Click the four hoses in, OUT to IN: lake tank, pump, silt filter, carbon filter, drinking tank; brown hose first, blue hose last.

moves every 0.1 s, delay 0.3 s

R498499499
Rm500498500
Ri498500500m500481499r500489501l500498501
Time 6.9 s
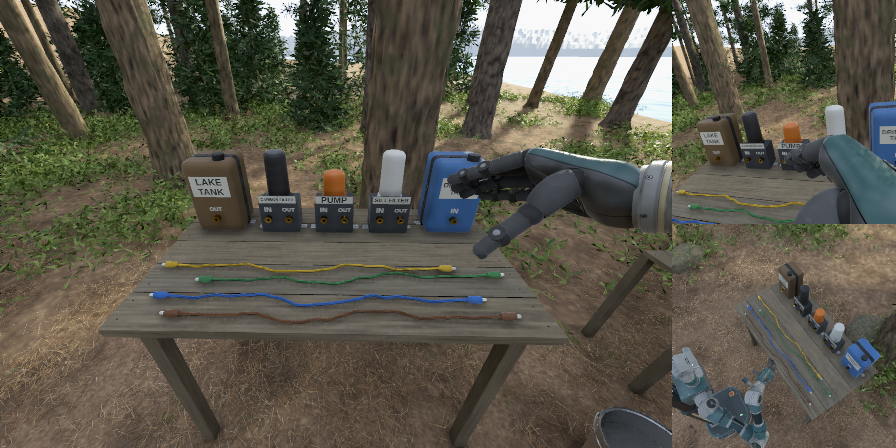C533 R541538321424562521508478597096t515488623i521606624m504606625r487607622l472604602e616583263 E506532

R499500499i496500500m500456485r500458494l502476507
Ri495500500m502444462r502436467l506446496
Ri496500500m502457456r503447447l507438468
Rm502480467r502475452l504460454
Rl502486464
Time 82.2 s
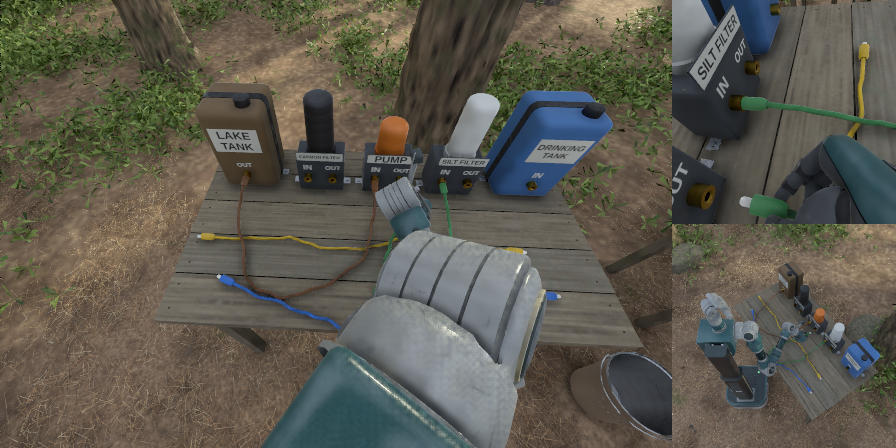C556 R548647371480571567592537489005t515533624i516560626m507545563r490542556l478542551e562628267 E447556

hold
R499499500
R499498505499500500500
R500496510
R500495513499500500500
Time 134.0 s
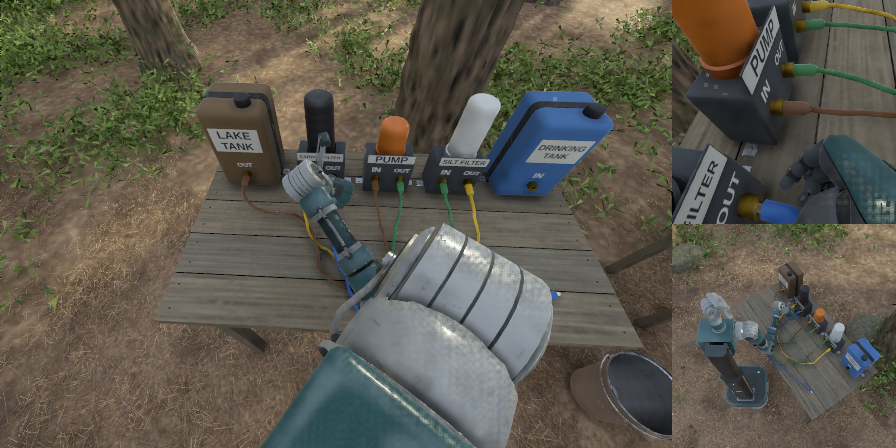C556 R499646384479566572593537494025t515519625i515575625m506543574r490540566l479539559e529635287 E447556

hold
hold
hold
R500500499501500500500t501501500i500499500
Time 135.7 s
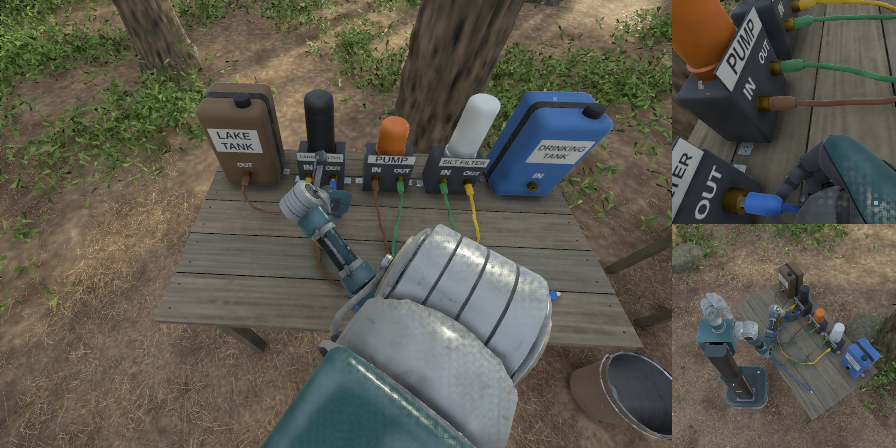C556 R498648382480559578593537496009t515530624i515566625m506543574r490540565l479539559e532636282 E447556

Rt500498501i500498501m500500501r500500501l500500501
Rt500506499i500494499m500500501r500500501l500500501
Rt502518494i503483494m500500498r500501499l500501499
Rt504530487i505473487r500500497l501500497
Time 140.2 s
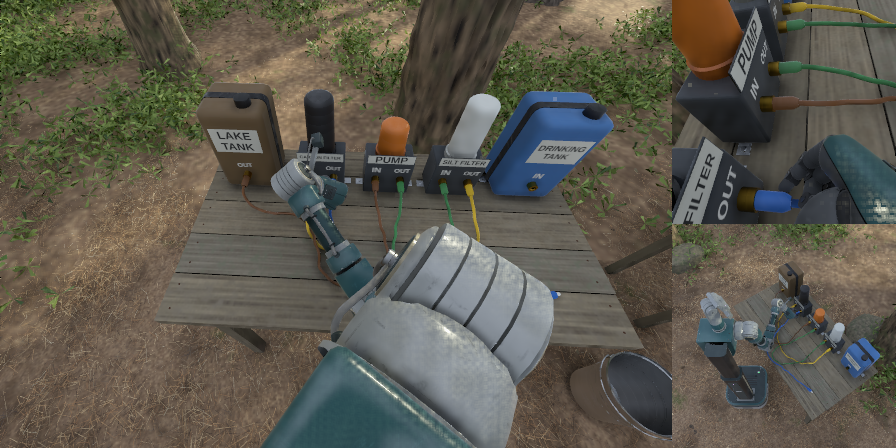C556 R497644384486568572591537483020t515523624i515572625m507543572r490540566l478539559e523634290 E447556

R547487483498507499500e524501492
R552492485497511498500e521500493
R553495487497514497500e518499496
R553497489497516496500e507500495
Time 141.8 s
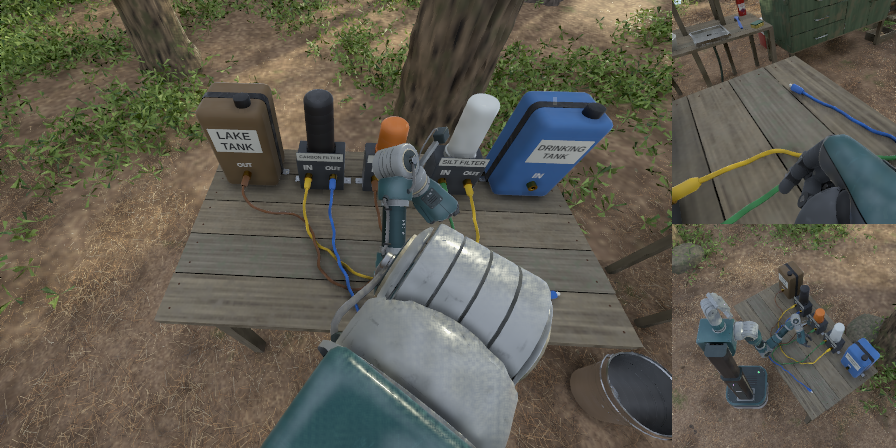C556 R575635357543577547559516421020t515523625i515571625m506543574r490540566l478539559e526636284 E447556

R544504469495517496500e482493523
R544504468495516495500e489492525
R544505468496516496500e505495519
R543507466497513497500
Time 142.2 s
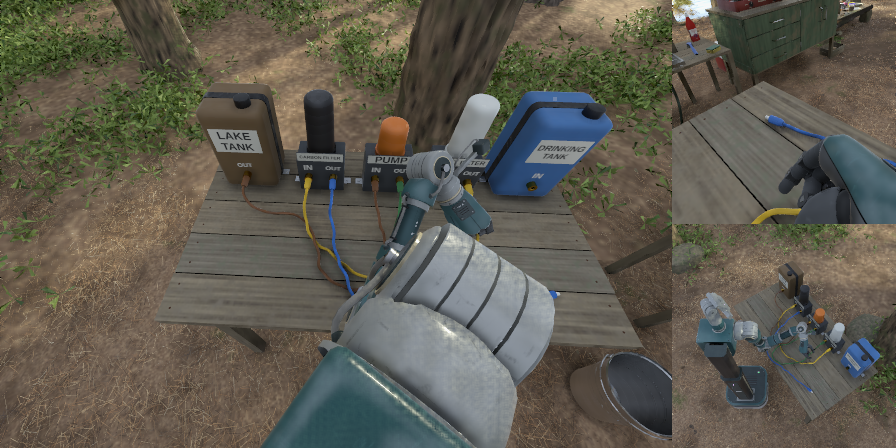C556 R594637343556577530538508408020t515523625i515571625m506543574r490540566l478539559e517634291 E447556

R541508464498510497500
R536511460499506498500
R530514459499504499500
R519516462
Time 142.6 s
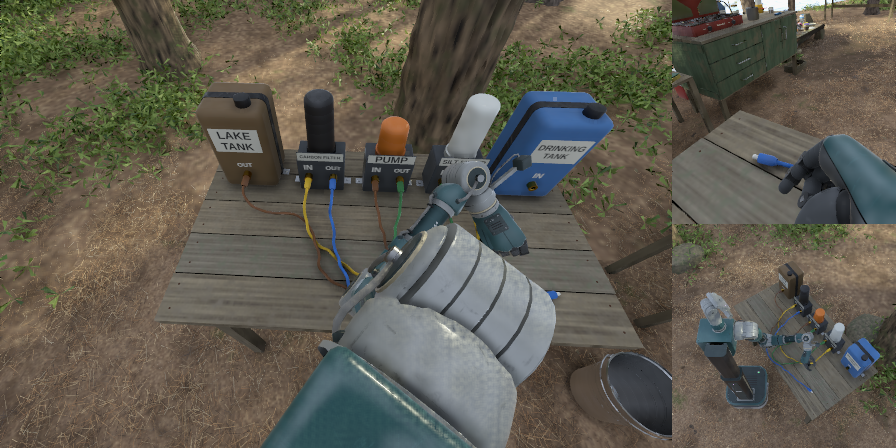C556 R613640329564576513519501402020t515523625i515571625m506543574r490540566l478539559e522633294 E447556

R510517468
R503514475e499504480
R500510482
R500505491
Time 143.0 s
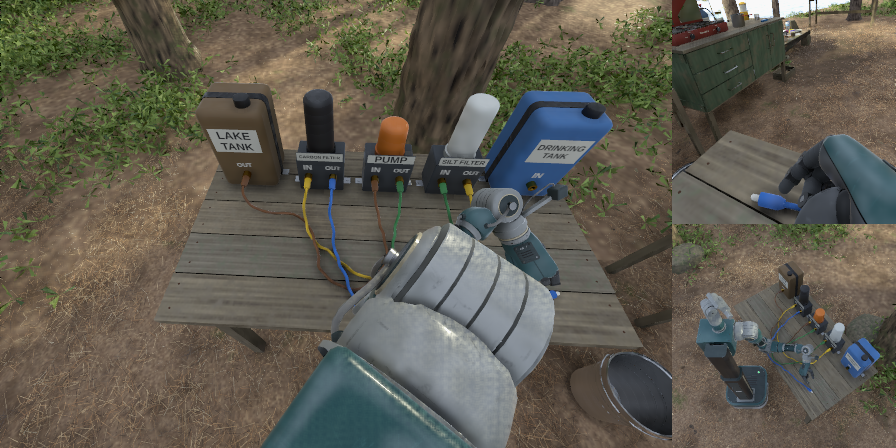C556 R623646313566575509514500401020t515523625i515571625m506543574r490540566l478539559e524635286 E447556

hold
R499500500
hold
hold
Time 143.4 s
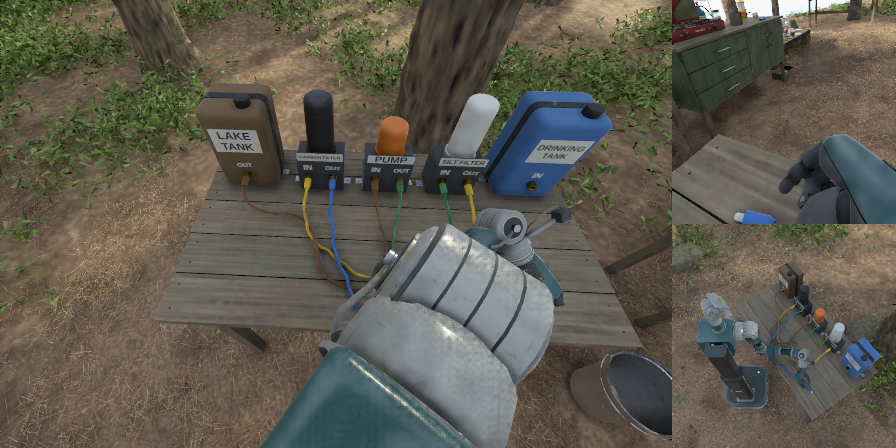C556 R624649307566575509514500401020t515523625i515571625m506543574r490540566l478539559e524636282 E447556

hold
hold
R498500499
hold
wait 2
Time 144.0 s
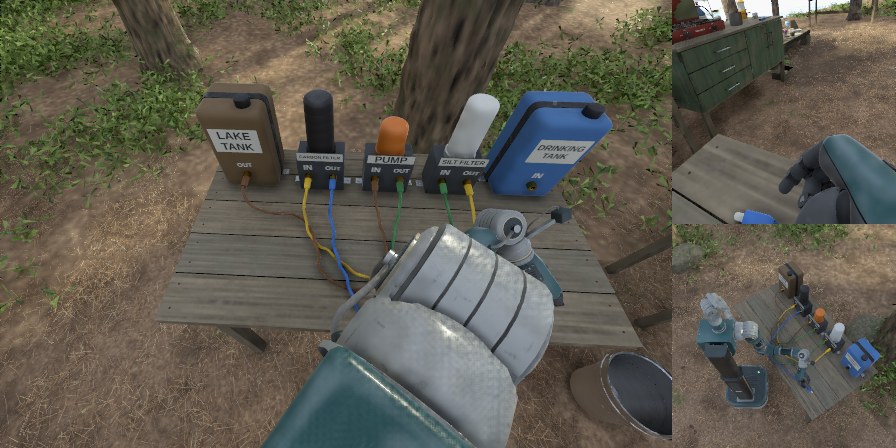C556 R624650307566575509514500401020t515523625i515571625m506543574r490540566l478539559e523636282 E447556

R504504500
R509510500500499499500
R512517500501498499500
R512520500501498500500
R508520499
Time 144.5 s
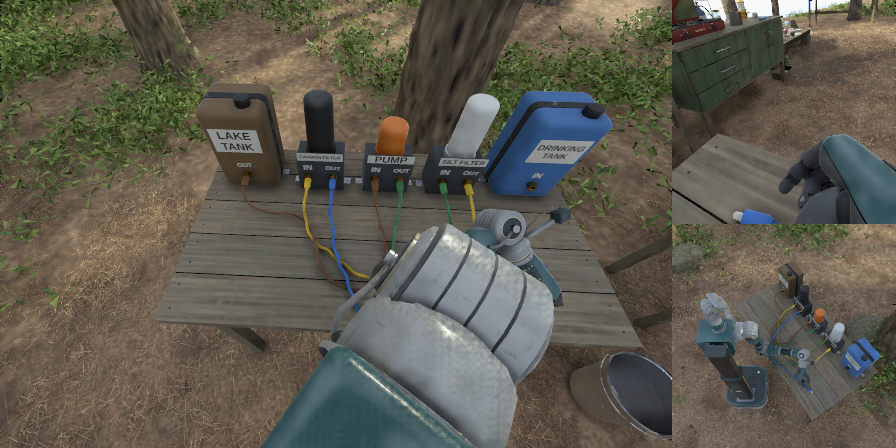C556 R625651307566575509514500401020t515523625i515571625m506543574r490540566l478539559e524636282 E447556

R504517499500499500500
R500514500
R499510500
hold
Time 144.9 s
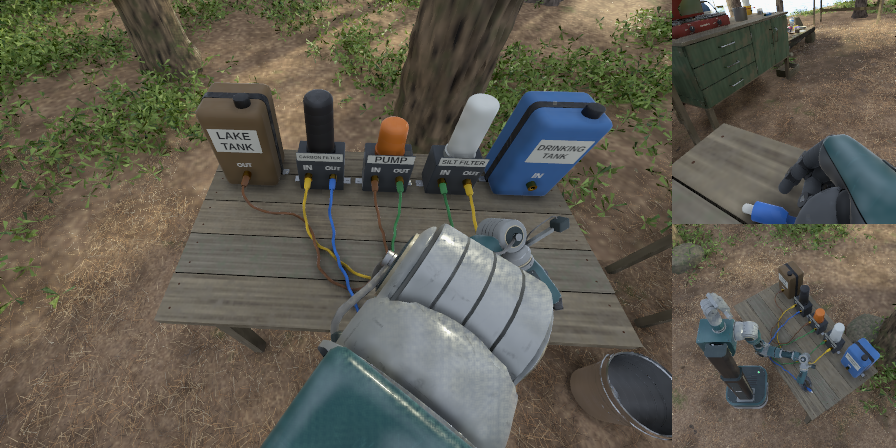C556 R629659308566575511516500401020t515523625i515571625m506543574r490540566l478539559e526636281 E447556

R499504499
hold
Rt497499500
R499503499
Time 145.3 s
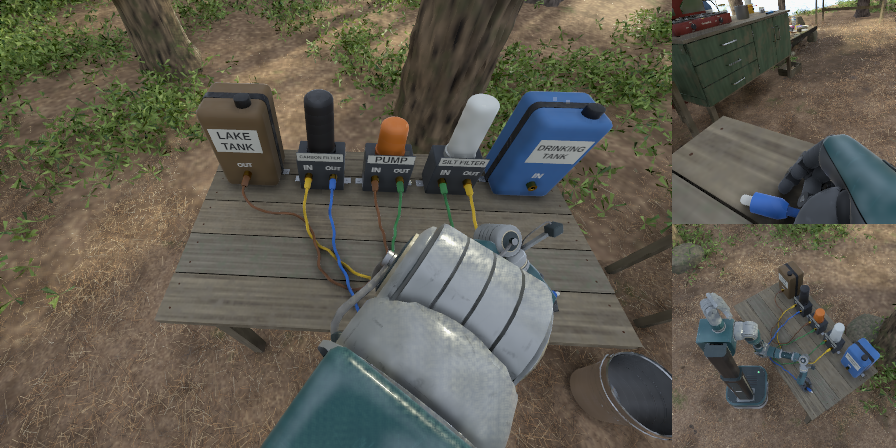C556 R630662308566574512517500401019t517523625i515571625m506543574r490540566l478539559e526636281 E447556

R499501500
R499498500
Rt496499499
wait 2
Rt500503500i500496500
hold
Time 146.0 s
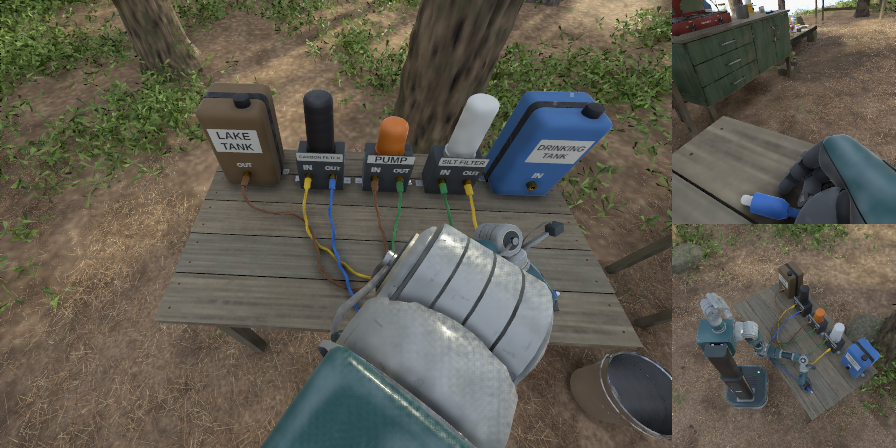C556 R629661308566574511517500401019t515523624i515571625m506543574r490540566l478539559e526636281 E447556

Ri500495500
Rt501503501i500495500
Rt501503500i500495500
Rt500503500i500495500
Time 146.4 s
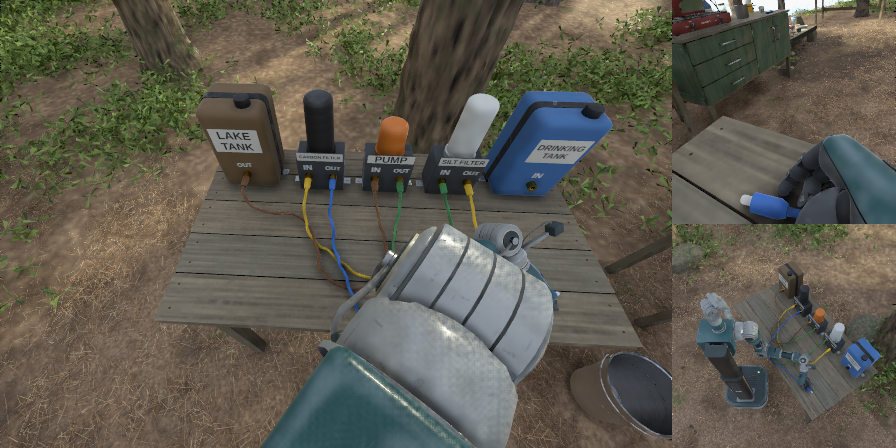C556 R629661308566574511517500401015t515525624i515568625m506543574r490540566l478539559e526636281 E447556

Rt500505500i500495500
Ri500495500
Rt500504500i500495500
Rt500504499i501494498
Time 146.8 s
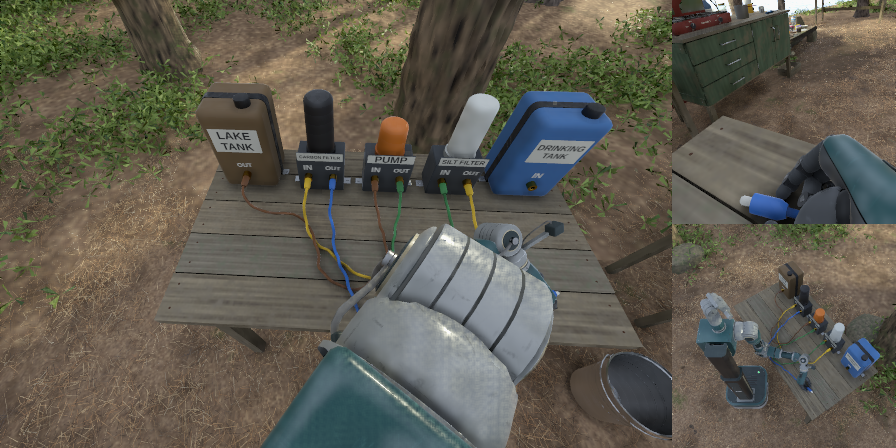C556 R629661308566574511517500401009t515529624i516562626m506543574r490540566l478539559e526636281 E447556

Rt501517494i503483493m500500498r500500498l501500498
Rt503528489i505473487m501500497r500500497
Rt504532486i506471485l501500497
Rm500500497r500500497
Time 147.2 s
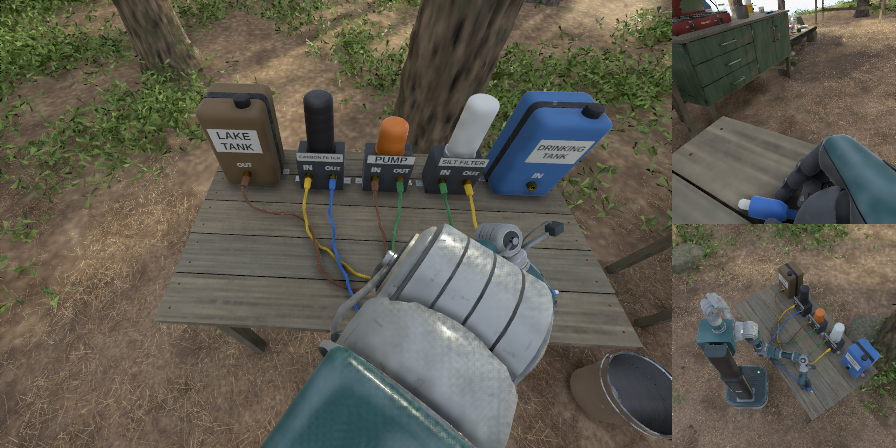C556 R629661308566574511517500401006t515530624i516559625m506543574r490540566l479539559e526636281 E447556

Rm500500497r500500497l501500497
Rm500500497
Ri506471485m500500497r500500497l500500498
R499495500m500500497l500500498
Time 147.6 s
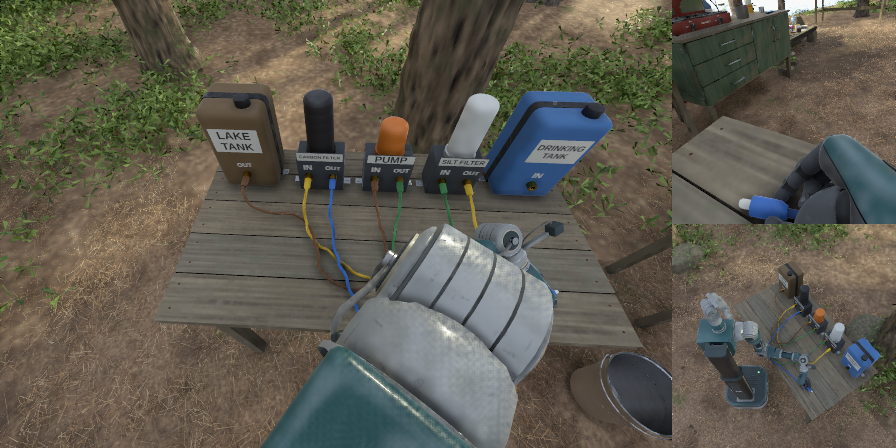C556 R629661308566574511517500401004t515532624i516559625m506543570r490540562l479539556e526636281 E447556

R499488500
R499478500m500500497r500501497l500501498
R500470500501498500500e506500501
R501465504502493501500e509500499
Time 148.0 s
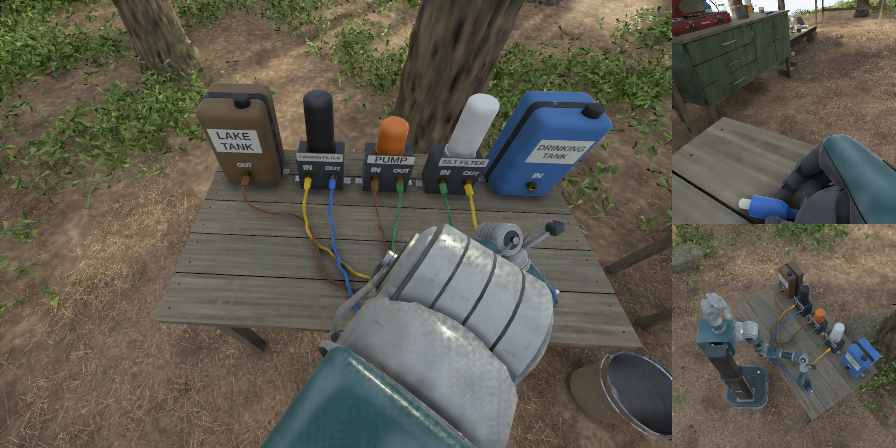C556 R629659308566574511517500401004t515532624i516559625m507544566r490540559l479539553e526636281 E447556

R504466510502487503500m500501498r500501499l500501499
R506472515503483505500
R507480518504481505500
R508486520504481505500r499501499l500501499
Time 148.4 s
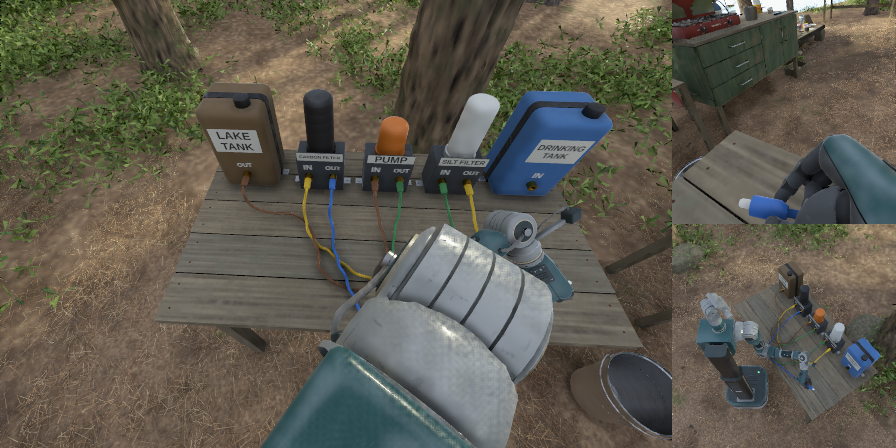C556 R630646310563575519526503403005t515532624i516559625m507544564r490541557l479540552e528636281 E447556

R508491522504481505500e517499496
R509494522504481505500
R509497522504481505500
R509498523504481504500
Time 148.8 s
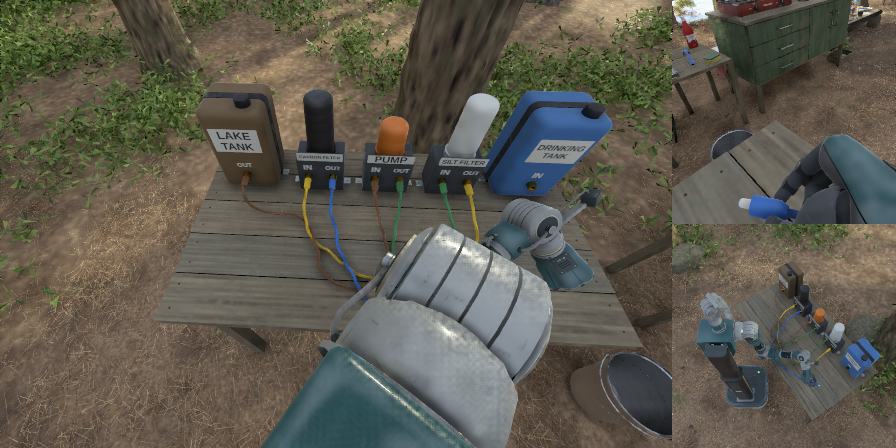C556 R633640320550578538550510414005t515532624i516559625m507545563r490542556l478542551e534636280 E447556

R509500524504481504500
R509501524504481505500
R509501523504481505500e524494497
R509502523504481505500e525494496
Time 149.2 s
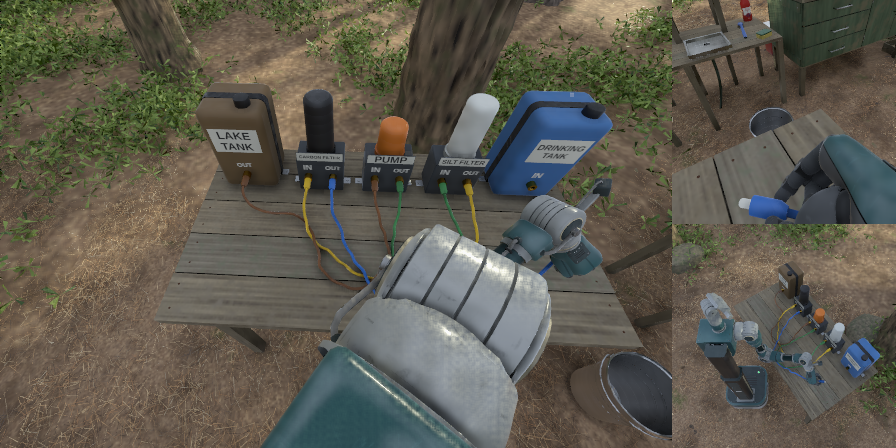C556 R636639330532578553570518431005t515532624i516559625m507545563r490542556l478542551e541635279 E447556

R509502524505481505500
R508502524505481505500
R508502525504481505500
R508504527503481505500
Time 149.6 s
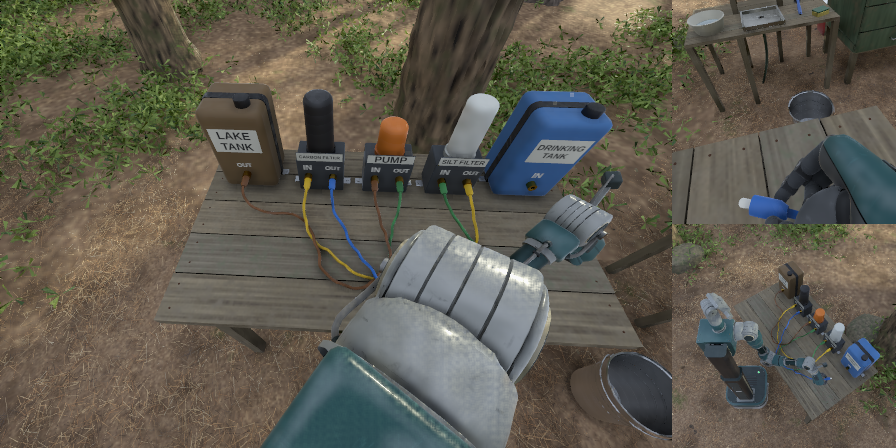C556 R640640341510576564584527454005t515532624i516559625m507545563r490542556l478542551e551632279 E447556

R508506531504482504500
R507508533504485503500
R505510534502491502500
R502509530501496501500
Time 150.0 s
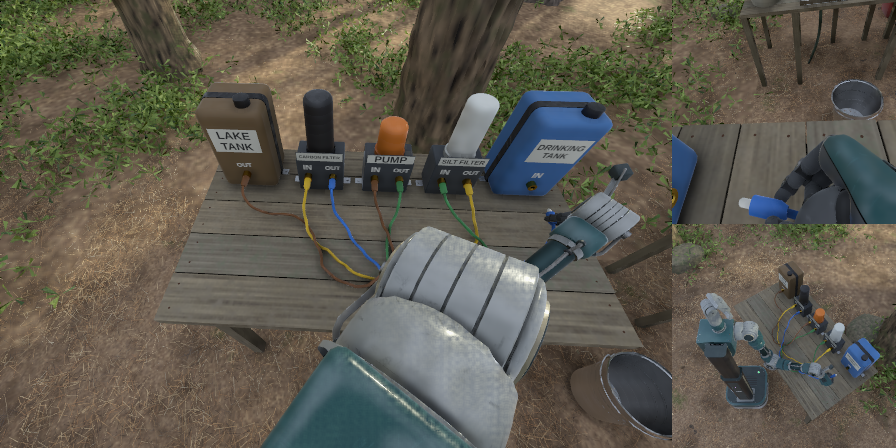C556 R643642353487573567591535480005t515532624i516559625m507545563r490542556l478542551e561628281 E447556

R500508522
R500505513
R499502505
hold
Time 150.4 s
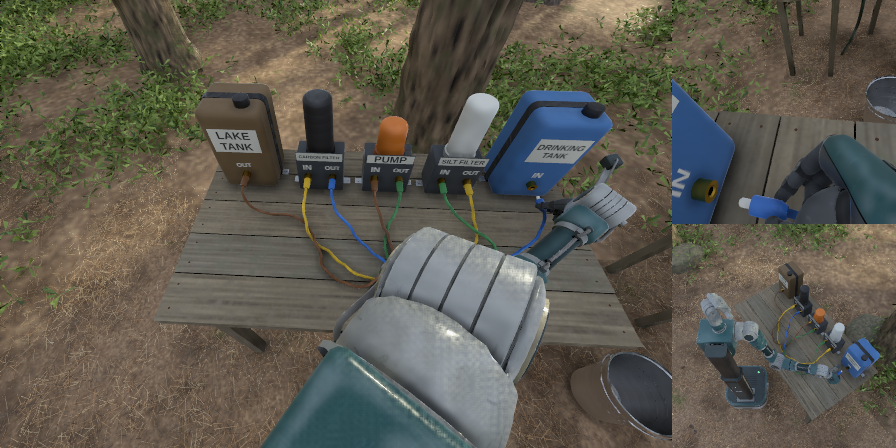C556 R644646365480571568592537489005t515532624i516559625m507545563r490542556l478542551e565624287 E447556

hold
R500499505498500500500
R502499511497501500500
R502499513497502500500
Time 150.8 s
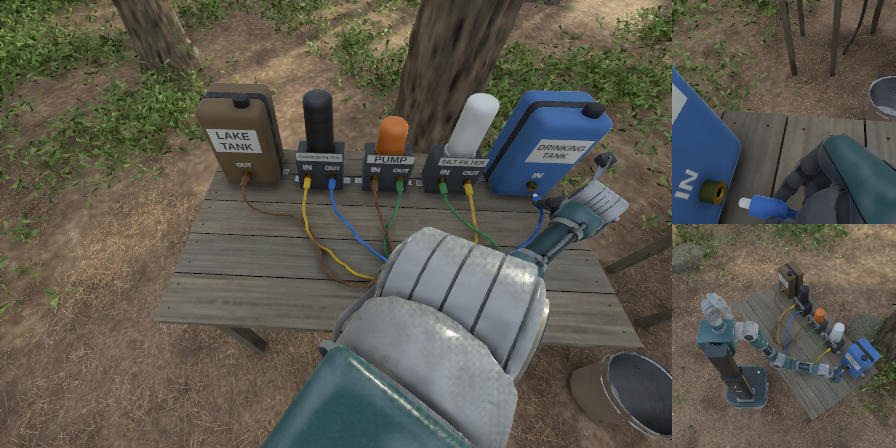C556 R644647366480571568592537488005t515532624i516559625m507545563r490542556l478542551e565624288 E447556

R501499511497502500500
R500498510
R500499509
R500499508
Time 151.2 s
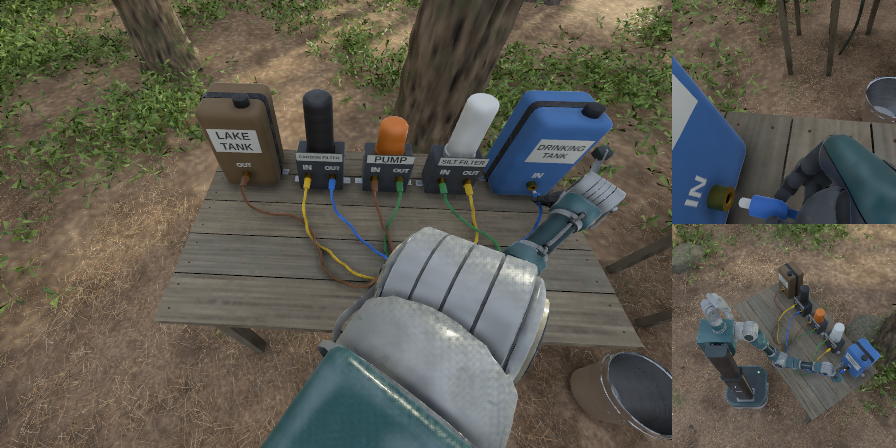C556 R645647371481574565592537485005t515532624i516559625m507545563r490542556l478542551e567621292 E447556

R499500507
R499499505
hold
hold
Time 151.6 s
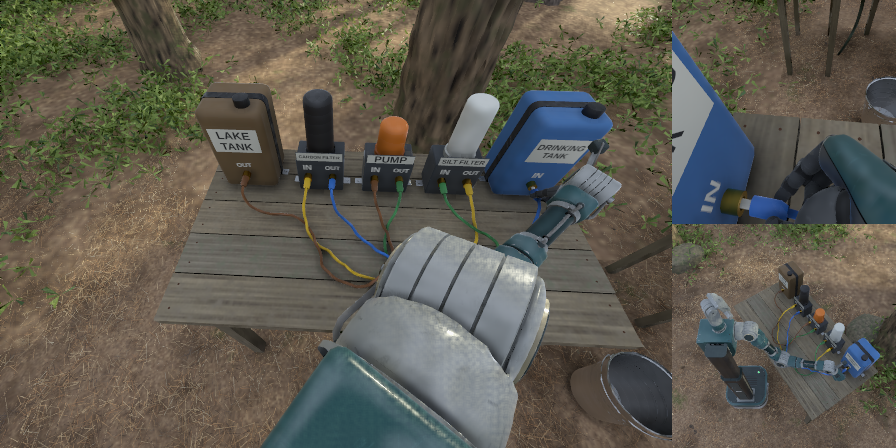C556 R646647374481574565592537484005t514532624i516559625m507545563r490542556l478542551e568619295 E447556

R498499503
hold
Rt507532485i506469484r500501500
R497499505t508533484i507468483
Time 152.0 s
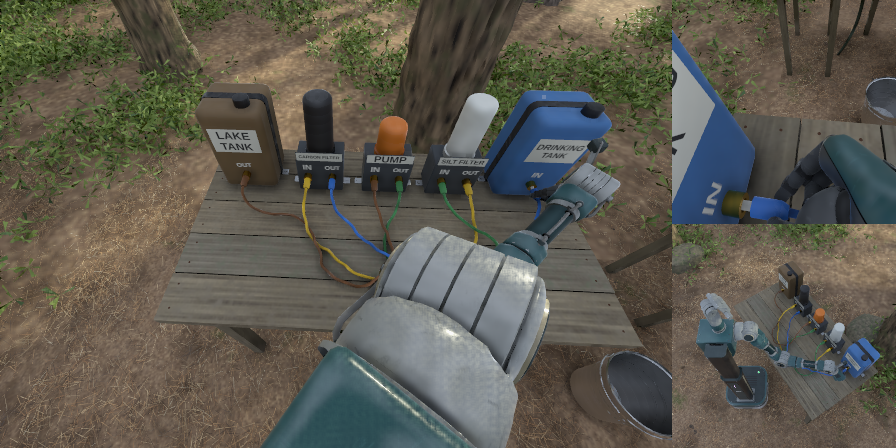C556 R646647375481574564592537484005t513532624i516559625m507545563r490542556l478542551e568619295 E447556

R496498508500500500500t508534484
R496498511i507467483
R496498511
R496498512
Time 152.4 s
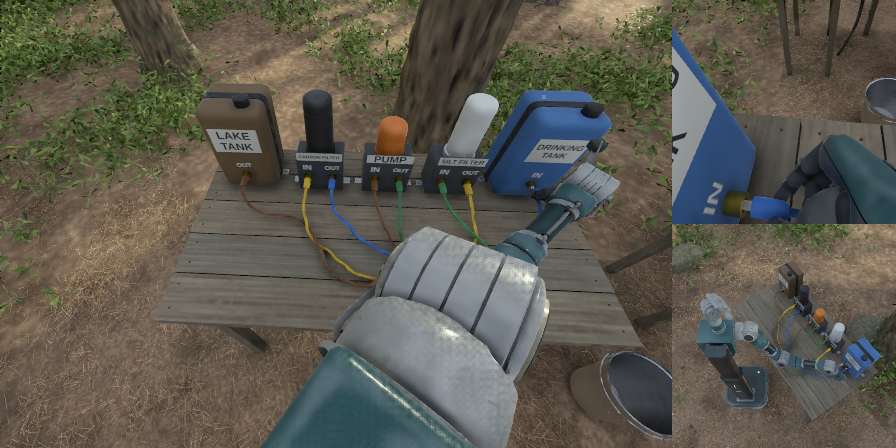C556 R646647376481574564591537484005t514532623i516559625m507545563r490543556l478542551e568619296 E447556

R495498513501500499500
R495498515t506532485i507466481
R495498516
R495497517
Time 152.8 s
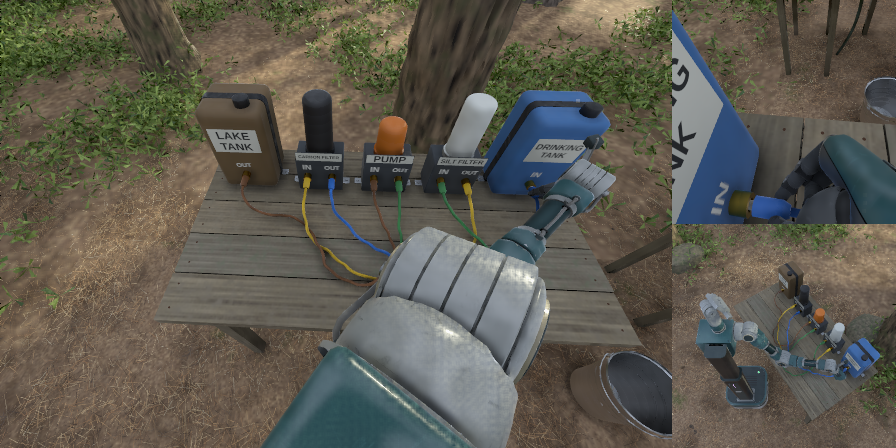C556 R645647378482575564591537483004t512534623i515560625m507545563r490543556l478542551e568618298 E447556

R495497516501499500500
R494497514
hold
R495497513
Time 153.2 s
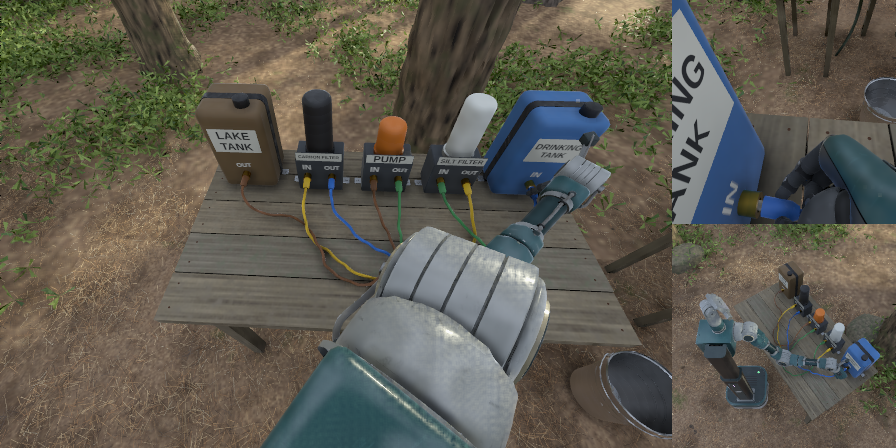C556 R645647380482575563591537482002t506536621i515562626m507545563r490543556l478542551e568617300 E447556

hold
R495498511t510522492i505471488
R497499505501499500500t504508498i502490497
R499499498500500500500t501499500i500501500
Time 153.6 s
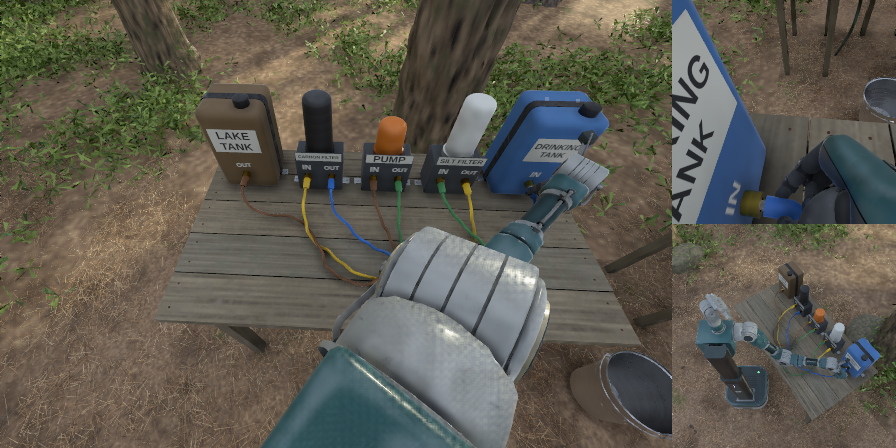C556 R645647381482575563591537482002t505537621i515562626m507545563r490543556l478542551e568617301 E447556

R500500498t500498500
R499500499500500500500t500497500i499500499
Rt500497500i499500499
Rt502494501i500504499m500500502r500499501l500499501
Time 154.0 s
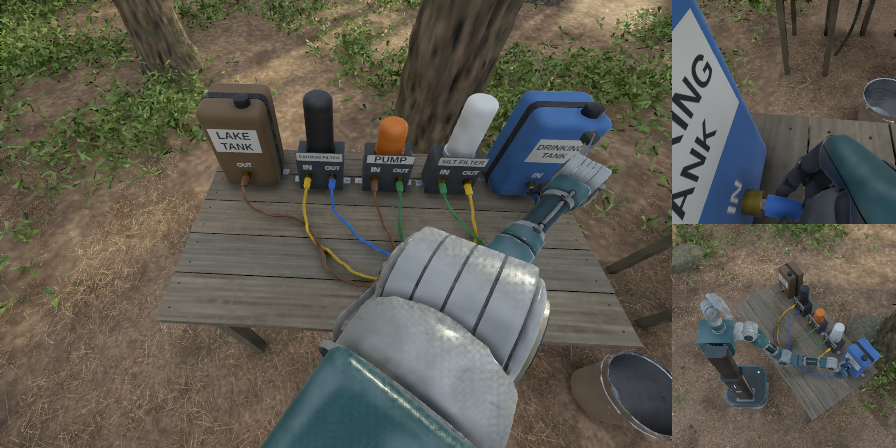C556 R645647379482576563591537482005t505536621i515565626m507545563r490543556l478542551e568617299 E447556

Rt505488502i500510499r500500503
Rt507487503i500509500m500499507r500499504l501498505
Rt507490502m500500506r500500505l501499504
Rt505495501i500501500m500500506r500498506l501499506
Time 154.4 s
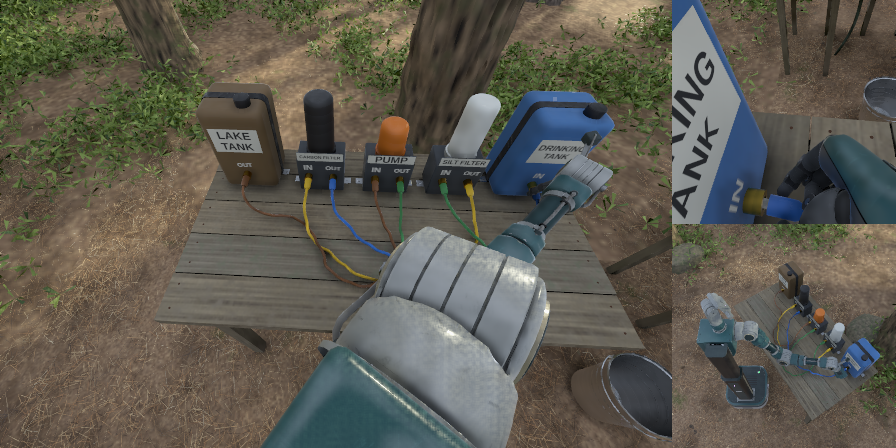C556 R645647379482576563591537482013t507529622i515569625m507545564r490542557l478541551e569617298 E447556

Rm500500505r500500503
Rt502499500r500500502l500499504
Rr500500502l500500502
Rr500499503
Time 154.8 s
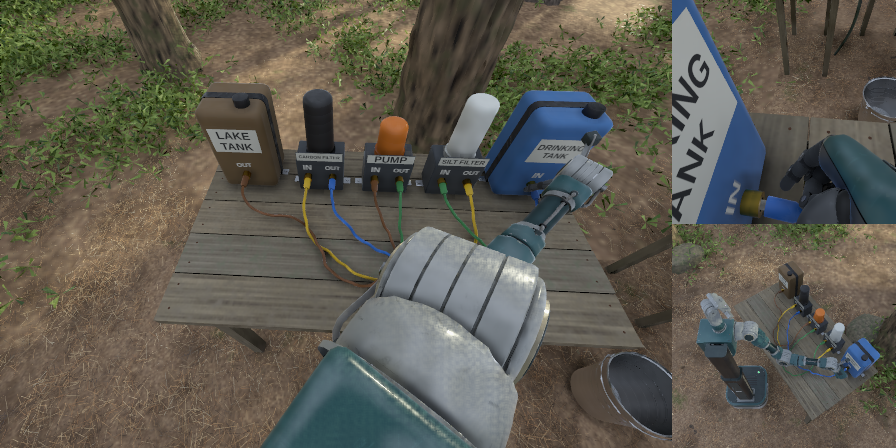C556 R645647378482576563591537482025t514520624i515574625m507544571r490541563l479540557e569617298 E447556

Rr500499501
Rm500500501r500499501
hold
R499500496503499500500
R499501493507498499500
R500503490511496499500
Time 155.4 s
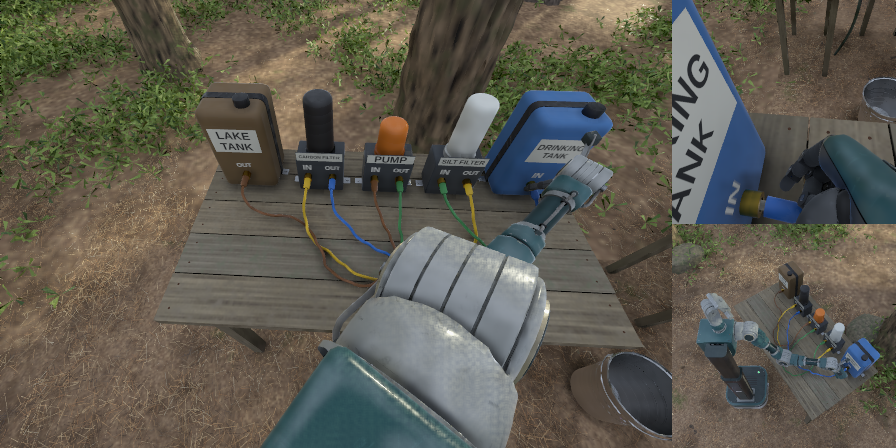C556 R645647378482576563591537482025t515519624i515574625m507544574r490540566l478539559e569617298 E447556

R500502489513496499500
R500502490511497499500
R500501493507498499500
R500500496504499500500
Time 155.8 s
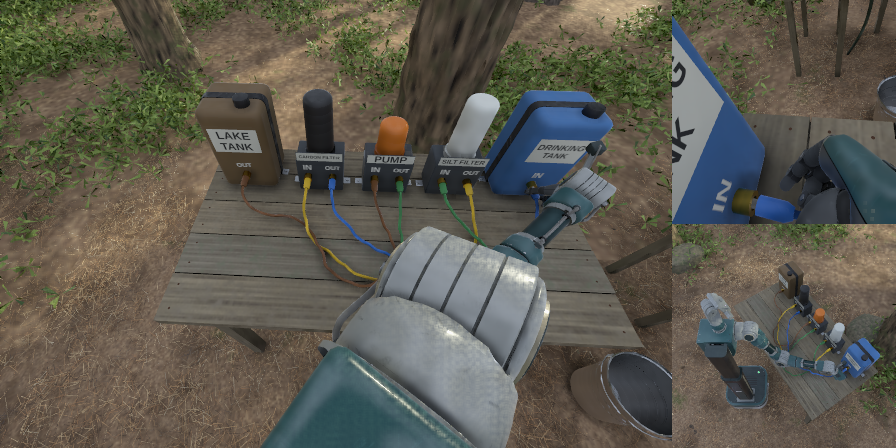C556 R646648375480567572592538491025t515519624i515574625m507544574r490540566l478539559e566621293 E447556

hold
hold
hold
R497499500501501499500t500503500i500496500
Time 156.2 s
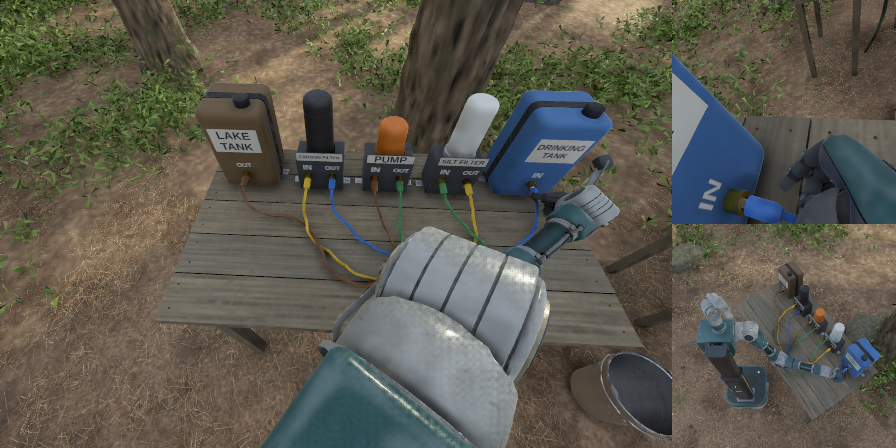C556 R646648373479562576592538495025t515519624i515574625m507544574r490540566l478539559e565623291 E447556

R496500500502501499500t501507499i501493499m500500499r500500499
R495501500502502500500t500501500i500499500m499500500r500501500
R496501499502502500500t500504500i500496500r500501500
Rt501515497i502486497m500500498r500500498l501500498
Rt500501500i500498500m501500500r500499500l501500500
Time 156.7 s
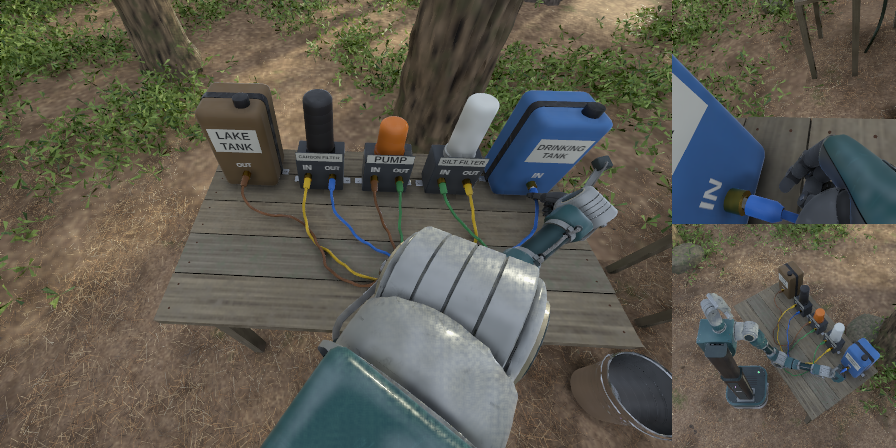C556 R645648374480561577593537495019t515523624i515570625m507544574r490540566l478539559e563624291 E447556

R499499500t500496501i500504501m500500501
Rt499494502i498506502r500500501
Rt501510498i501490498m500500499r500501499l500500499
Rt502525493i503476492m500500497r500500497l500500497
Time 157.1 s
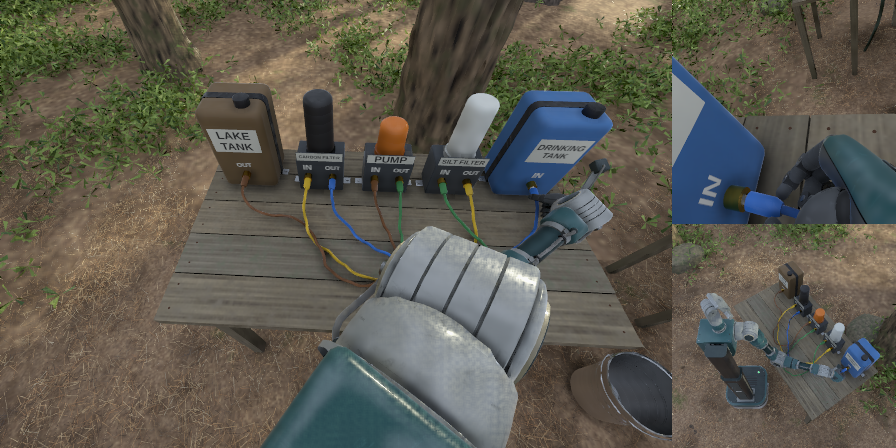C556 R645648373481560578593537494009t516530623i516564624m507544573r490540565l479539559e562624291 E447556

Rt500503500i500498500m500500501r500500501l500500501
Rt500499501i500502501m500500501r500500501
Rt501511497i502490497m500500499r500501500l500500501
Rt503524491i504477491m500500497r500500497l500500497
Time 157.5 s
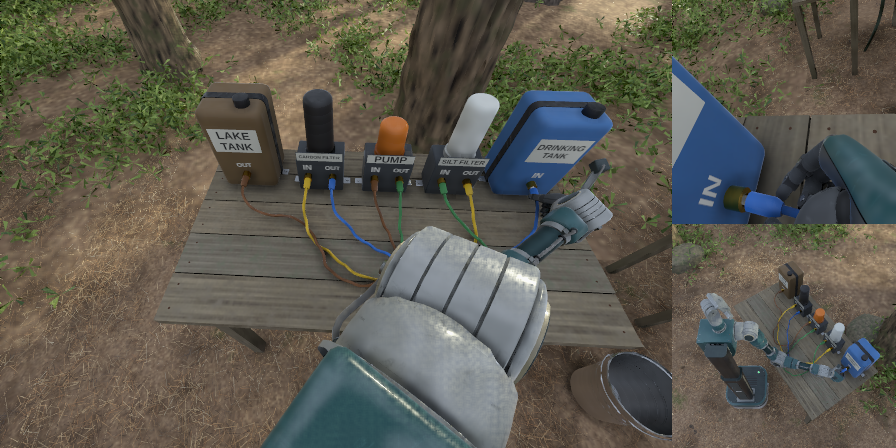C556 R645648374481560578593537494004t516533623i516560623m506544572r490540564l479540557e562624291 E447556

Rt503528488i504473488m500500497r500500497l501500497
Rm500500497r500500497
Rm500500497r500500497l501501498
Ri503474488m500500497l500500498
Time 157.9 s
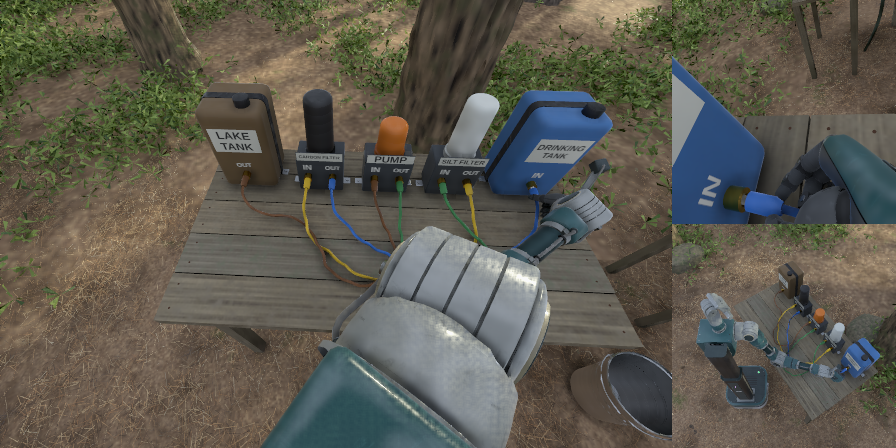C556 R645649373481560578593537494003t516534623i518560624m506544572r490540564l479540558e562624291 E447556

Rm500500497r500500497l500500498
Rm500500497r500500497l500500498
R499498501499499500500
R500497501496497500500t505525489m500500497r500501498l500501498
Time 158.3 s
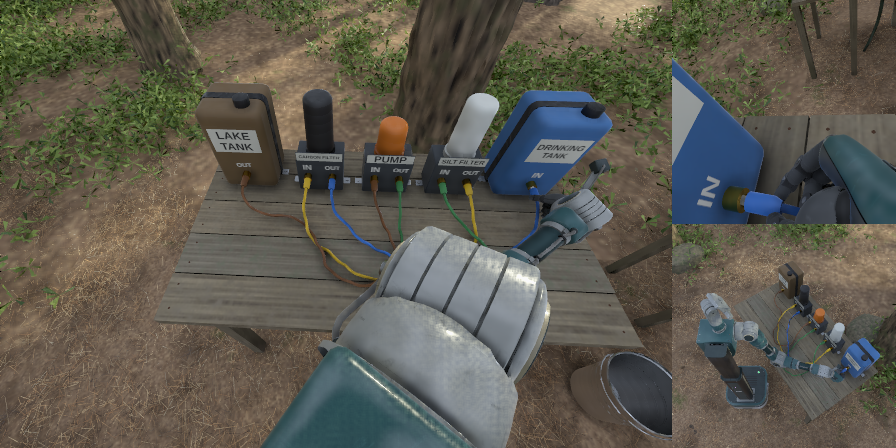C556 R645648373481560578593537493002t515535623i517560624m506544568r490540560l479540555e562624291 E447556

R500496502495497500500
hold
Rm500501498r499501499l500501499
R498499501
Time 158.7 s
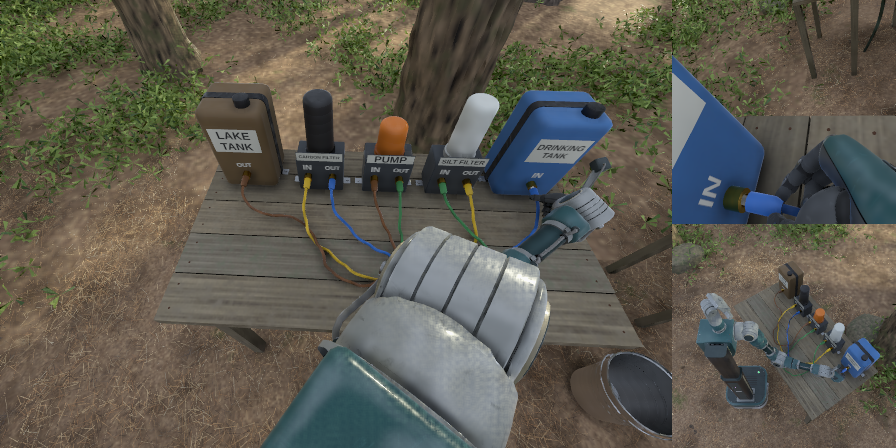C556 R645648374480562576593537494002t515535623i516560624m507544565r491541558l479540553e565623291 E447556

hold
R498498501498500500500t505528487i505471486r500501499
R498497502495501500500t505531486i506469485l500500499
R497496503495502500500i506469484r500501499
R497497505
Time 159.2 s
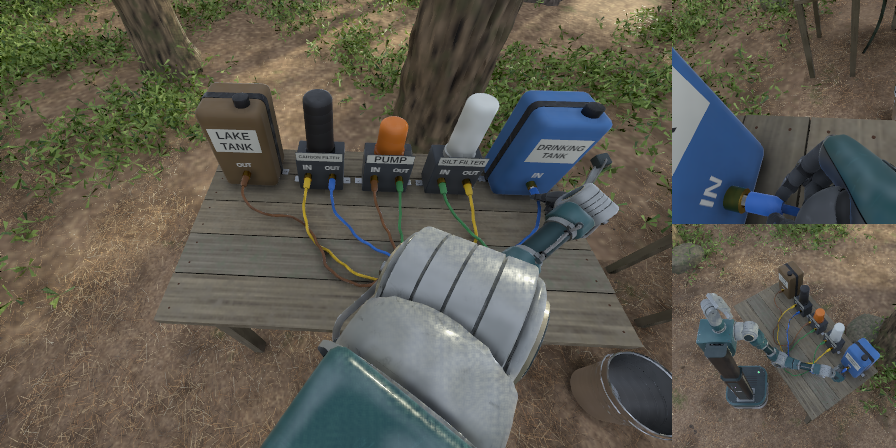C556 R645648374479564574593537494003t515535623i516560624m507545562r490542557l478542552e565623291 E447556

R496499507t506530486i506468484
R496499509
R496499511
R496499513
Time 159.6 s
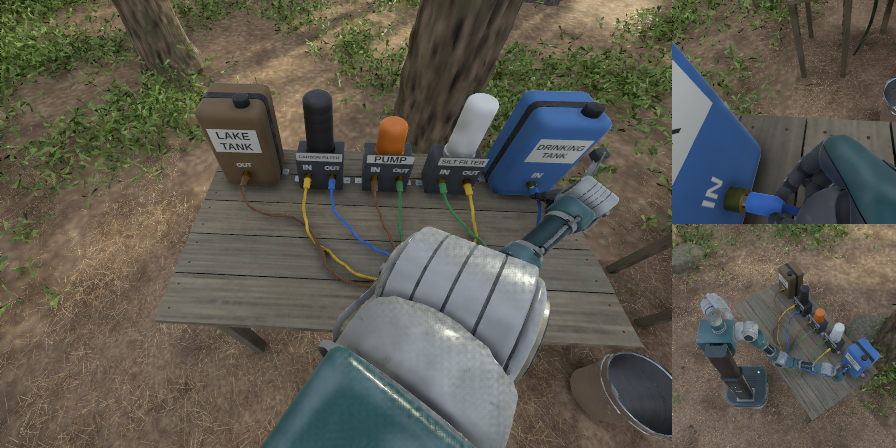C556 R645647374480568571592537490002t514536623i516560624m507545562r490543556l478542551e565622293 E447556

R495498514
R495497516t507530486
R494497517
R494497518
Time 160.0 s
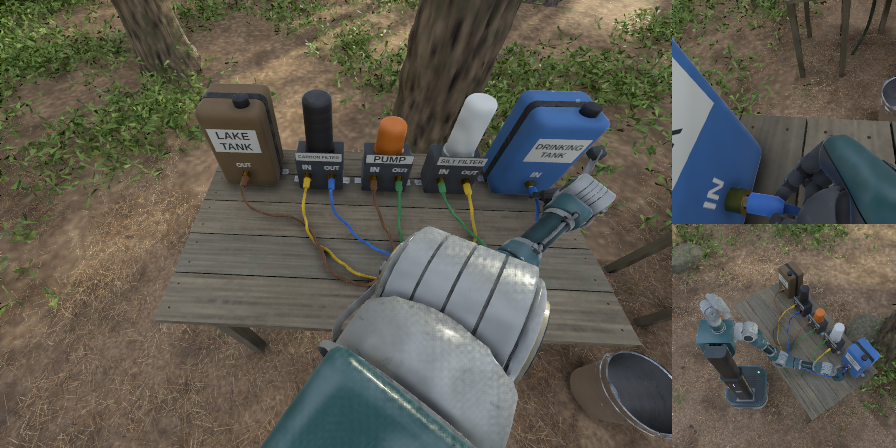C556 R645648376481568571592537490002t512536623i515561625m507545562r490543556l478542551e565621295 E447556

R495498515
hold
hold
hold
